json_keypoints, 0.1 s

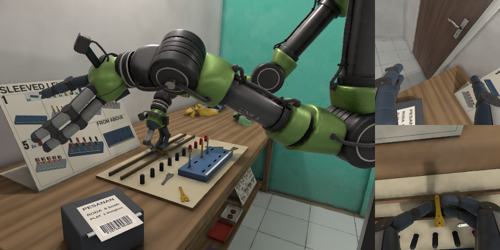R 609 11 22, 0 0 -100, 0 -100 0, 19, tips 0 -18 130, 12 17 130, -12 17 131. L 509 474 260, 65 57 -50, 75 -58 32, 126, tips 0 75 145, 12 -74 147, -12 -74 147. Base. Camera 109 739 364, 44 -86 -27, -88 -47 4
{"right": {"points": [608.9, 10.9, 142.1, 608.9, 30.1, 22.1, 608.9, -8.5, 22.1], "thumb": [0.0, -18.5, 129.6], "index": [11.5, 17.1, 130.4], "middle": [-11.5, 17.4, 130.9]}, "left": {"points": [430.7, 406.3, 320.6, 563.8, 431.9, 283.9, 454.5, 516.5, 236.7], "thumb": [0.0, 75.2, 145.4], "index": [11.5, -74.0, 146.6], "middle": [-11.5, -74.1, 146.5]}, "base": [0.0, 0.0, 0.000]}

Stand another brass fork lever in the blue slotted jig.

{"right": {"points": [608.8, 10.9, 142.1, 608.8, 25.1, 22.1, 608.8, -3.5, 22.1], "thumb": [0.0, -13.2, 129.6], "index": [11.5, 12.7, 130.4], "middle": [-11.5, 12.5, 130.9]}, "left": {"points": [430.8, 406.2, 320.7, 563.9, 431.7, 283.8, 454.5, 516.3, 236.8], "index": [11.5, -74.1, 146.5]}, "base": [0.2, -0.1, 0.000]}
